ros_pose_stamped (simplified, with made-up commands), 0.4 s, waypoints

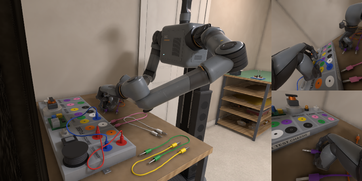R 532 -44 -3, 23 37 -90, 70 -70 -11, 0, tips 18 36 106, 25 59 107, 6 44 65, -13 41 58. L 594 178 138, 24 -43 -87, -41 77 -49, 9, tips 17 -28 107, 26 -64 109, 6 -44 75, -13 -40 67. Base. Camera 762 864 408, -40 -87 -28, -91 41 4
right_pose: {position: {x: 0.5315, y: -0.0439, z: -0.0030}, orientation: {x: -0.906, y: -0.361, z: -0.178, w: 0.132}}
right_gripper: {position: 0.0000}
right_thumb: {thumb_x: 0.0179, thumb_y: 0.0360, thumb_z: 0.1055}
right_index: {index_x: 0.0251, index_y: 0.0587, index_z: 0.1069}
right_middle: {middle_x: 0.0056, middle_y: 0.0441, middle_z: 0.0647}
right_ring: {ring_x: -0.0133, ring_y: 0.0408, ring_z: 0.0585}
left_pose: {position: {x: 0.5945, y: 0.1784, z: 0.1383}, orientation: {x: -0.235, y: 0.938, z: -0.246, w: 0.068}}
left_gripper: {position: 0.0094}
left_thumb: {thumb_x: 0.0174, thumb_y: -0.0282, thumb_z: 0.1070}
left_index: {index_x: 0.0255, index_y: -0.0643, index_z: 0.1089}
left_middle: {middle_x: 0.0056, middle_y: -0.0440, middle_z: 0.0751}
left_ring: {ring_x: -0.0131, ring_y: -0.0401, ring_z: 0.0666}
base: {forward: 0.0000, left: 0.0000, turn_left: 0.000}

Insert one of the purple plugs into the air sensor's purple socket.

right_pose: {position: {x: 0.5309, y: -0.0445, z: 0.0066}, orientation: {x: -0.903, y: -0.369, z: -0.174, w: 0.135}}
right_thumb: {thumb_x: 0.0202, thumb_y: 0.0505, thumb_z: 0.0988}
right_index: {index_x: 0.0241, index_y: 0.0450, index_z: 0.0998}
right_middle: {middle_x: 0.0056, middle_y: 0.0451, middle_z: 0.0631}
right_ring: {ring_x: -0.0133, ring_y: 0.0413, ring_z: 0.0574}
left_pose: {position: {x: 0.5951, y: 0.1784, z: 0.1375}, orientation: {x: -0.234, y: 0.938, z: -0.247, w: 0.072}}
left_gripper: {position: 0.0105}
left_thumb: {thumb_x: 0.0172, thumb_y: -0.0288, thumb_z: 0.1080}
left_index: {index_x: 0.0256, index_y: -0.0658, index_z: 0.1090}
left_middle: {middle_x: 0.0056, middle_y: -0.0440, middle_z: 0.0750}
left_ring: {ring_x: -0.0132, ring_y: -0.0401, ring_z: 0.0669}
